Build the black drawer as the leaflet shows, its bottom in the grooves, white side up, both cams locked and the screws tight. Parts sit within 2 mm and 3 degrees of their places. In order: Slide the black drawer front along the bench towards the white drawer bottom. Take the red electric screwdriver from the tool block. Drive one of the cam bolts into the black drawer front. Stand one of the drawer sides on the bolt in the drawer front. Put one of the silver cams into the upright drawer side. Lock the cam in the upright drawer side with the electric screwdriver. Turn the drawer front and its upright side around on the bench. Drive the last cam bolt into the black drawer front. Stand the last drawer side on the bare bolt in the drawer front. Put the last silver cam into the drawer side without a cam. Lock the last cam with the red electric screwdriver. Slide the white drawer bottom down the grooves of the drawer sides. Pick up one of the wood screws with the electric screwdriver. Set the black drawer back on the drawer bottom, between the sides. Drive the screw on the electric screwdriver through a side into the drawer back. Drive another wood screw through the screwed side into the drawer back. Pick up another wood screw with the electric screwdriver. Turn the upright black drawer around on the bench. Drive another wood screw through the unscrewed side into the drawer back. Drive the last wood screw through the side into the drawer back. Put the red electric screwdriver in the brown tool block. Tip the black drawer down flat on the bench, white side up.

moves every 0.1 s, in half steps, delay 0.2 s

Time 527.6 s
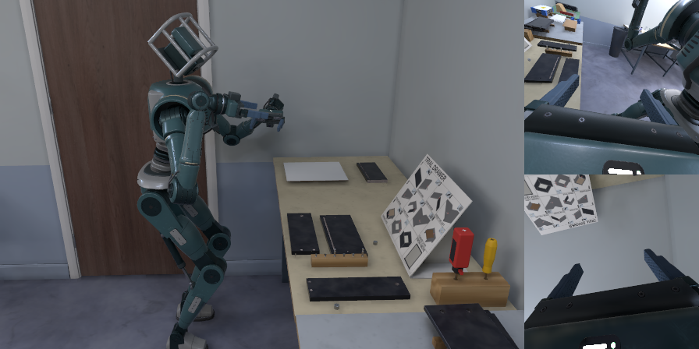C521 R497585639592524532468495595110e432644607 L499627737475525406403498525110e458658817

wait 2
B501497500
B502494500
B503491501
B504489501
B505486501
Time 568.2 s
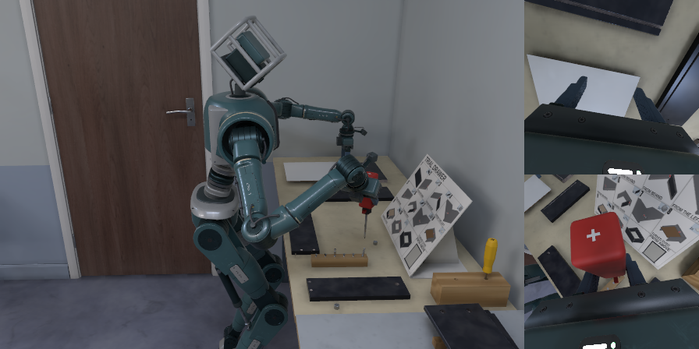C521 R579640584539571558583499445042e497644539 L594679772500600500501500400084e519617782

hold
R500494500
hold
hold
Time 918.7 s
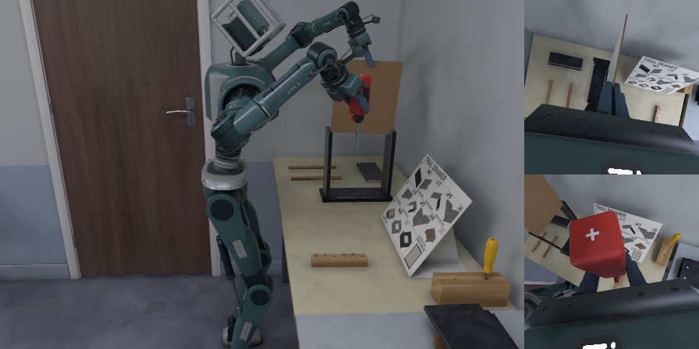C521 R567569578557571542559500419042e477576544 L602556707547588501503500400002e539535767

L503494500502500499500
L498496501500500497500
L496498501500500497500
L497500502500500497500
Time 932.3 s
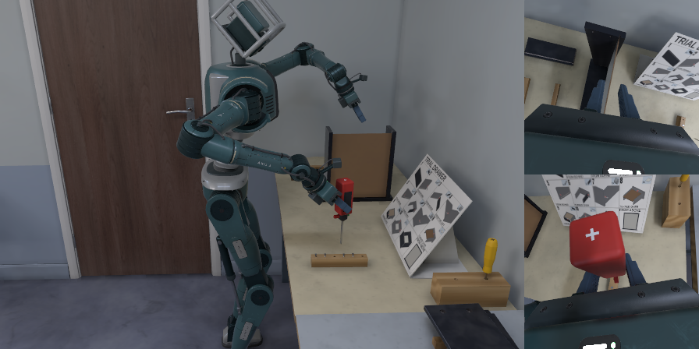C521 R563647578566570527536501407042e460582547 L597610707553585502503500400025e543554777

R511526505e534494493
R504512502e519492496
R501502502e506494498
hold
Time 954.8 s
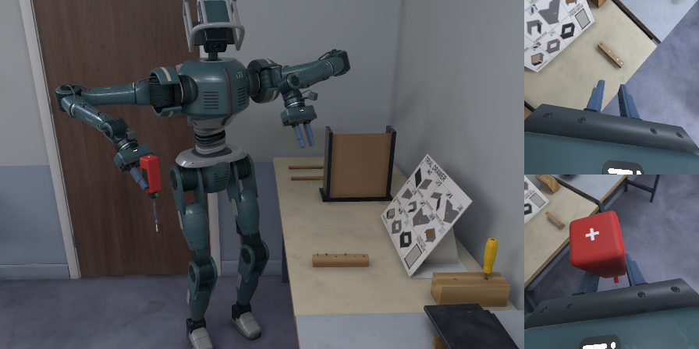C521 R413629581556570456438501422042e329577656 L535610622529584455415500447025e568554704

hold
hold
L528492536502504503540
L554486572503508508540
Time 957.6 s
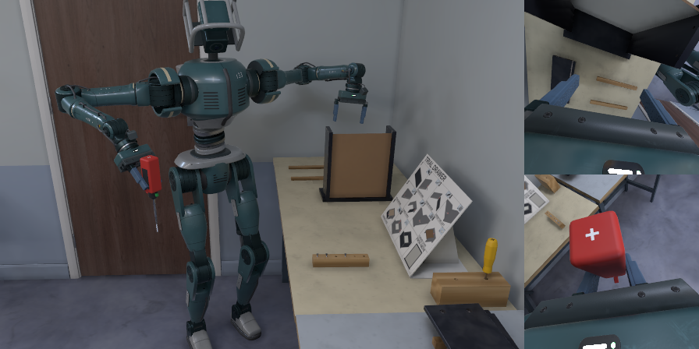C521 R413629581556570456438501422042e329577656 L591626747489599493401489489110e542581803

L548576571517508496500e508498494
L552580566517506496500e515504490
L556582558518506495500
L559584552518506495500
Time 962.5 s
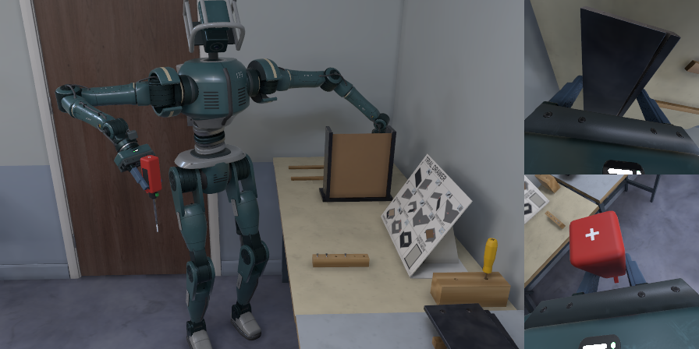C521 R413629581556570456438501422042e329577656 L630679778499595531400500497094e571581771

L500394500
L500396500
L500400500
L500400500501502502500
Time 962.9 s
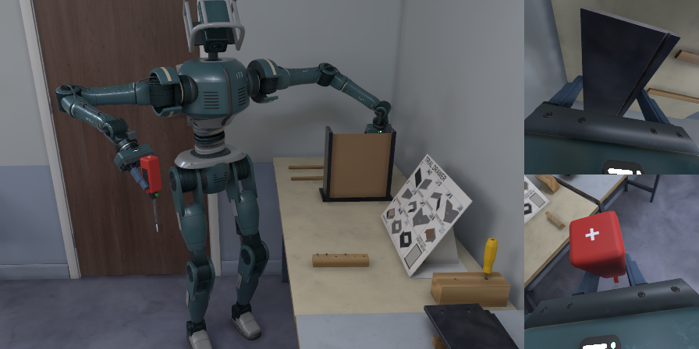C521 R413629581556570456438501422042e329577656 L630660778499595531400500497094e564577782

L500400500
L500398500
L502402499
L502400499502500499500
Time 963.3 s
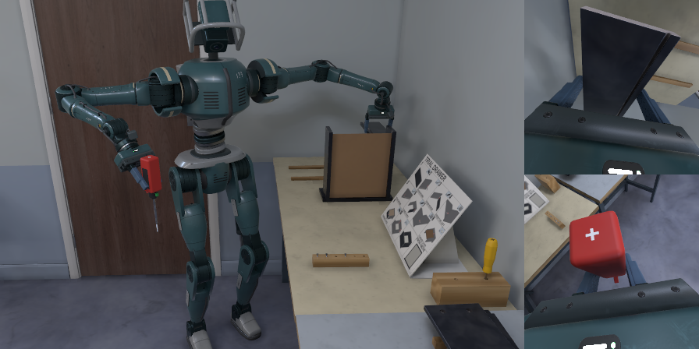C521 R413629581556570456438501422042e329577656 L629638778499595531400500497094e560574787

L500400500
L500400500e504500495
L500402500e511504488
L502408499e516504481
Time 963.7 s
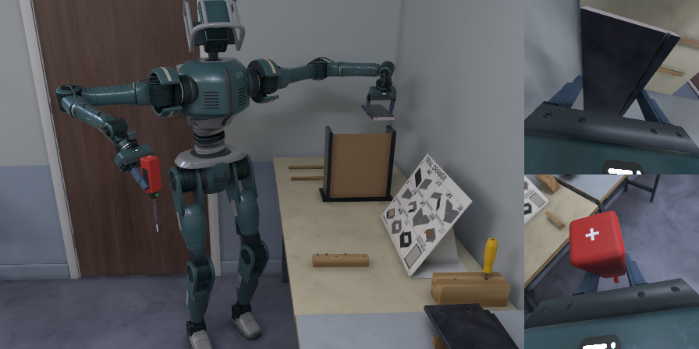C521 R413629581556570456438501422042e329577656 L629617778499595531400500497094e560573788

L502442499
L500480500
hold
hold
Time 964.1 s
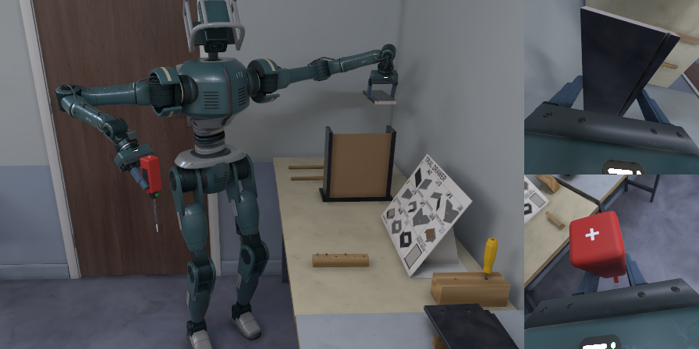C521 R413629581556570456438501422042e329577656 L630604778499595531400500497094e562574785

B501500500
B505497500
B513492500
B523487500
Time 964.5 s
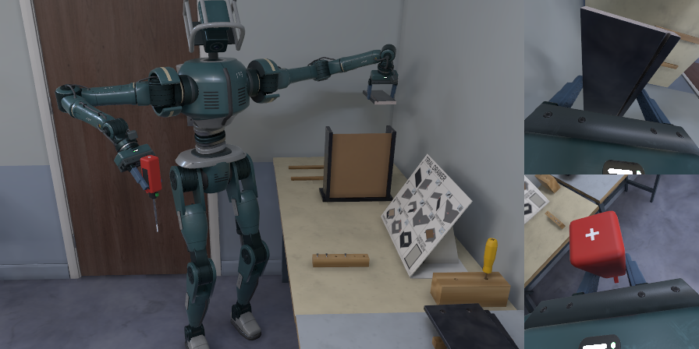C521 R413629581556570456438501422042e329577656 L630605778499595531400500497094e562574785

L499496496 B533482500
B541477500
B547473499
B552469499
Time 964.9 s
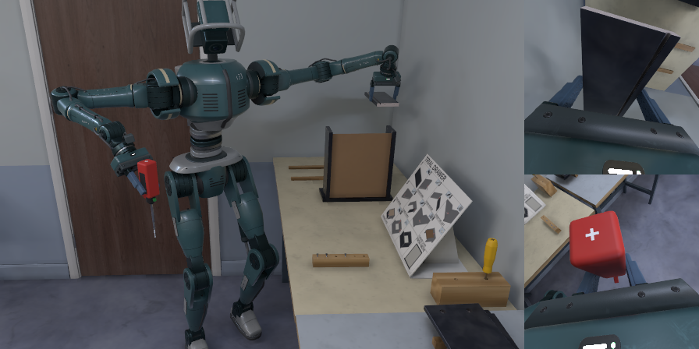C521 R414629566556570456438501422042e329577641 L630605763499595531400500497094e562574770

B556467499
B559466500
B559467500
B557468500
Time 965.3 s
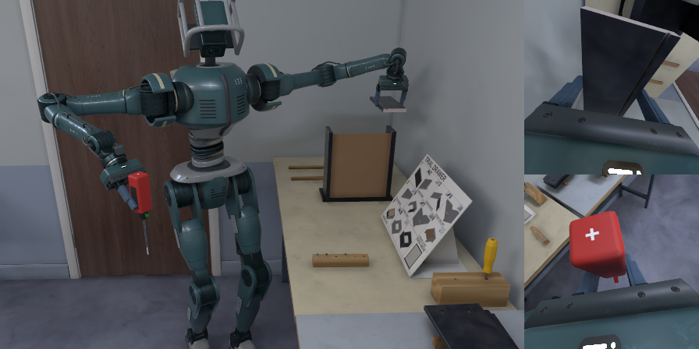C521 R414629539556570456437501422042e330577614 L631604735499595531400500497094e563574742

B555468499
B551470499
B545474500
B538478500
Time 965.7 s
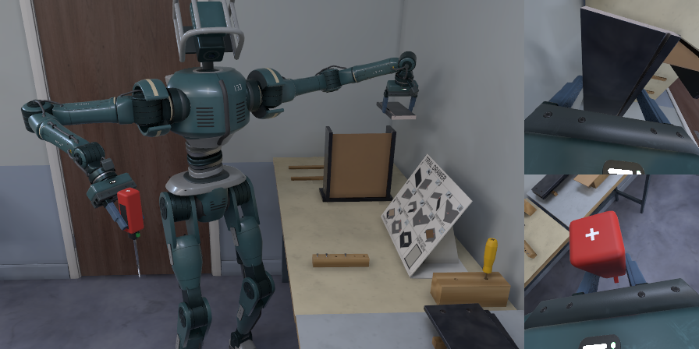C521 R415629511556570456437501422042e330577587 L632604707499595531400500498094e564574715

B530483500
B521489500
B511494500
hold
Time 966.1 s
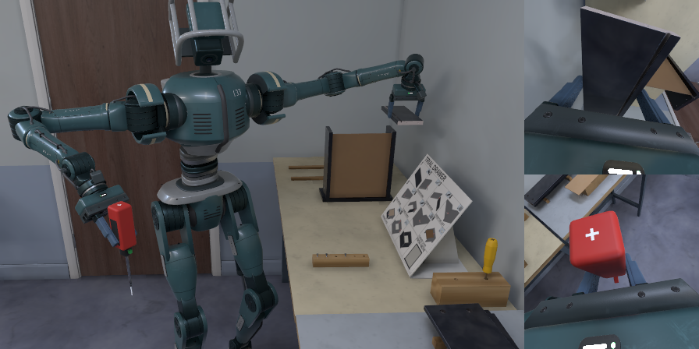C521 R415630496556570456437501422042e331577572 L632604692499595531400500498094e565574700

hold
hold
hold
hold
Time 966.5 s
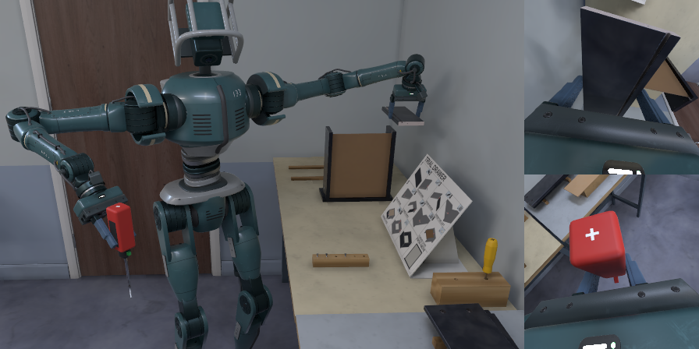C521 R415629496556570455437501422042e331577571 L632604692499595531400500498094e565574699

hold
hold
L460478492496506498500e471486532
L419454479495512496500e442468560
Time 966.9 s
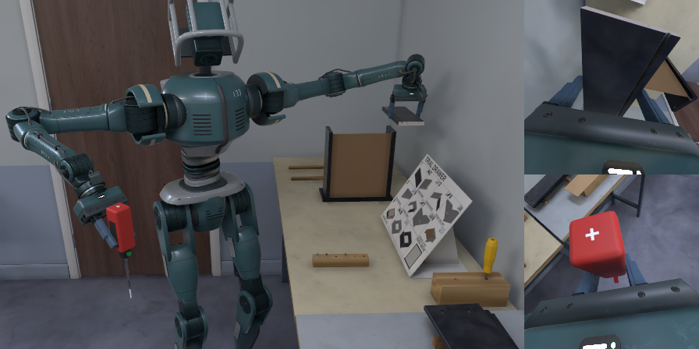C521 R415629495556570456437501422042e331577571 L632604691499595531400500498094e565574699

L398442474493516497500e430456564
L401446467490518500500e435456551
L408454457485522503500e442458539
L419462447482526505500e449460529
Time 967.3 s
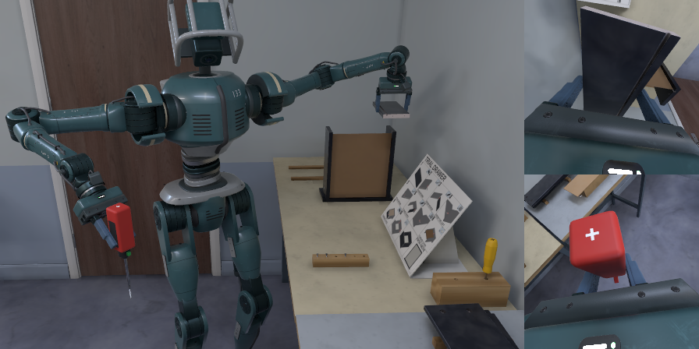C521 R415629495556570456437501422042e331577571 L614595686505597525400503508094e552566711

L438478441480528509500e466462514
L461496437478526513500e484466502
L483516434475526517500e500474493
L497528436474524518500e511480488
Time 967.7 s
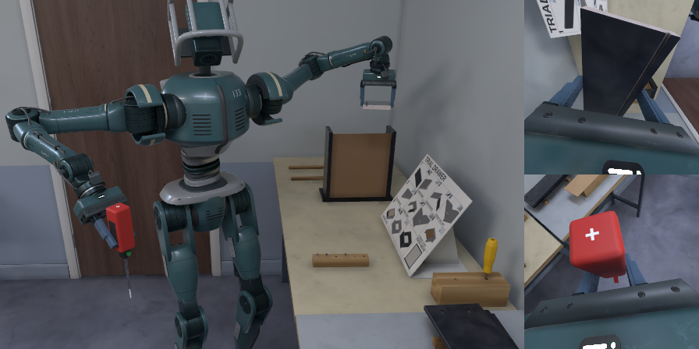C521 R415629495556570456437501422042e331577571 L600590674502599511404499527094e544558714

L503540439472522520500e520490483
L506546442473520521500
L507552444473518521500
L506554447475516520500
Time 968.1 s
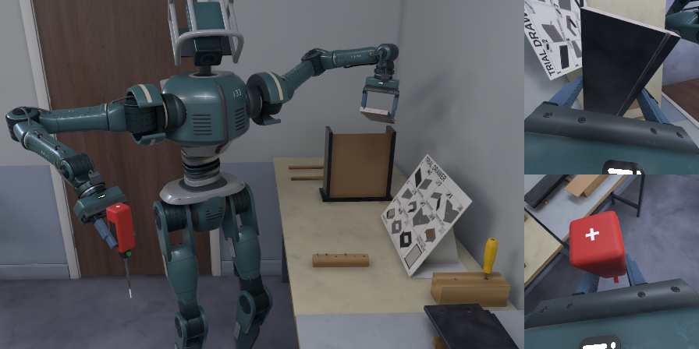C521 R415629495556570456437501422042e331577571 L600598661488599492410493544094e549557711

L502558447473516521500
L496560449473516521500
L491560450473514521500
L487562450473514521500
